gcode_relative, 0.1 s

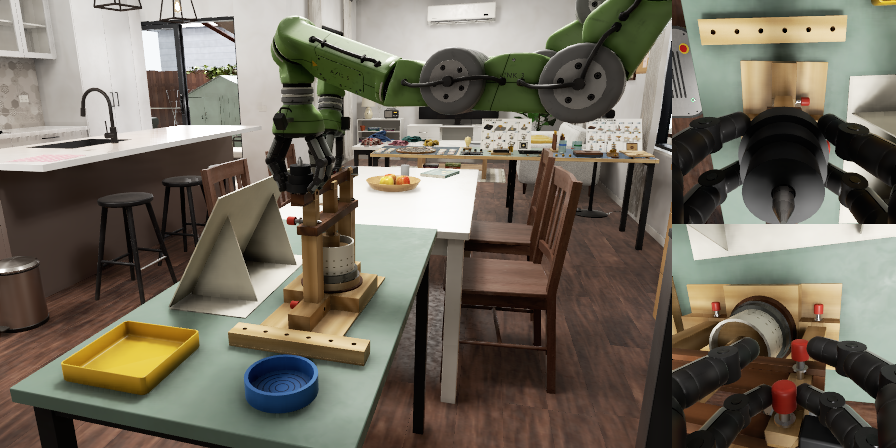R 665 -192 279, 0 26 -97, -3 -97 -26, 30, tips 18 -23 147, 18 23 146, -18 14 147, -18 -14 147. L 620 77 303, 0 0 -100, 100 -4 0, 43, tips 18 29 147, 18 -30 146, -18 -30 146, -18 30 146. Base. Camera 259 948 479, 31 -91 -26, -95 -31 -2

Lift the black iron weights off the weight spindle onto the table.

T1 G91 G1 X0.0 Y0.0 Z0.0 A0.0 B0.0 C0.0 S30.0
T2 G91 G1 X0.0 Y0.0 Z0.0 A0.0 B0.0 C0.0 S25.2
T2 M100 (thumb) 0.0 4.9 -1.0
T2 M100 (index) 0.0 -4.0 -1.0
T2 M100 (middle) 0.0 -4.0 -1.0
T2 M100 (ring) 0.0 4.0 -1.0
